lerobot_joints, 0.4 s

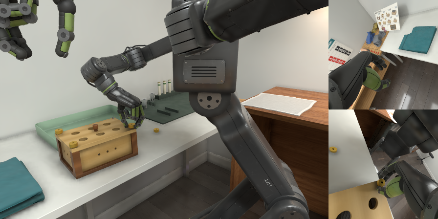R joints 69 6 -87 94 105 -99 -100, 271 28 884, 0 0 -100, -98 -17 0, 19, tips 15 29 125, 24 64 126, 6 63 126, -10 40 66, -22 39 59. L joints 73 138 -44 128 110 -72 20, 208 482 1175, 1 0 -100, -94 -33 -1, 34, tips 15 -22 124, 23 -71 125, 7 -71 125, -10 -41 66, -21 -39 60. Torso joints 435. Base. Camera -26 768 1192, 22 -92 -31, -97 -22 -3
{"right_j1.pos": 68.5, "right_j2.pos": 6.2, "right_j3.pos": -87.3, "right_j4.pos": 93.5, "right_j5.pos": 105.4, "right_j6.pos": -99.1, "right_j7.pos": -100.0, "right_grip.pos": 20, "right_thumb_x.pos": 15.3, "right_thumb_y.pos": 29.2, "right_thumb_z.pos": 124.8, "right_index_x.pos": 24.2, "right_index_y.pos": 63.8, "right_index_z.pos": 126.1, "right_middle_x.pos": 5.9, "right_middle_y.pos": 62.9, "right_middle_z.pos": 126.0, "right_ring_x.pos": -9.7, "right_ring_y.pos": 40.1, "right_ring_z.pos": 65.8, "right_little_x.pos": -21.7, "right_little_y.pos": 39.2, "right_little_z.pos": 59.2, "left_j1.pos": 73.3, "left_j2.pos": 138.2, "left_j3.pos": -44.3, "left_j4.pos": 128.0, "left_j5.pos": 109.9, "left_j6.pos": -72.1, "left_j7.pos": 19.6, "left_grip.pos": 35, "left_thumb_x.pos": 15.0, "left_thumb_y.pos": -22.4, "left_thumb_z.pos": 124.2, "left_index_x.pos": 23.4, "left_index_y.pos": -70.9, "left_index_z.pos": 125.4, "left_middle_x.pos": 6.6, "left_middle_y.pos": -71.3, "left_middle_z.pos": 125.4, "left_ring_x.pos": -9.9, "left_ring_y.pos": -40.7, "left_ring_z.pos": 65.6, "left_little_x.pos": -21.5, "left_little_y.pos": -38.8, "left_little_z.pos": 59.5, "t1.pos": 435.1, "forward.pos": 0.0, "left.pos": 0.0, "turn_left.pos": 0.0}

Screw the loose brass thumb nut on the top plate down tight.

{"right_j1.pos": 67.4, "right_j2.pos": 11.7, "right_j3.pos": -85.6, "right_j4.pos": 97.6, "right_j5.pos": 105.0, "right_j6.pos": -90.5, "right_j7.pos": -86.7, "right_grip.pos": 2, "right_thumb_x.pos": 16.3, "right_thumb_y.pos": 45.5, "right_thumb_z.pos": 119.2, "right_index_x.pos": 22.3, "right_index_y.pos": 53.6, "right_index_z.pos": 122.9, "right_middle_x.pos": 5.8, "right_middle_y.pos": 54.6, "right_middle_z.pos": 121.7, "right_ring_x.pos": -9.7, "right_ring_y.pos": 40.1, "right_ring_z.pos": 62.0, "right_little_x.pos": -20.7, "right_little_y.pos": 39.2, "right_little_z.pos": 56.2, "left_j1.pos": 73.3, "left_j2.pos": 138.2, "left_j3.pos": -44.3, "left_j4.pos": 128.1, "left_j5.pos": 109.9, "left_j6.pos": -72.1, "left_j7.pos": 19.6, "left_grip.pos": 35, "left_thumb_x.pos": 14.9, "left_thumb_y.pos": -22.1, "left_thumb_z.pos": 124.2, "left_index_x.pos": 23.4, "left_index_y.pos": -70.9, "left_index_z.pos": 125.4, "left_middle_x.pos": 6.5, "left_middle_y.pos": -71.3, "left_middle_z.pos": 125.4, "left_ring_x.pos": -10.0, "left_ring_y.pos": -40.7, "left_ring_z.pos": 65.2, "left_little_x.pos": -21.5, "left_little_y.pos": -38.9, "left_little_z.pos": 59.6, "t1.pos": 435.2, "forward.pos": 0.0, "left.pos": -0.1, "turn_left.pos": 0.0}
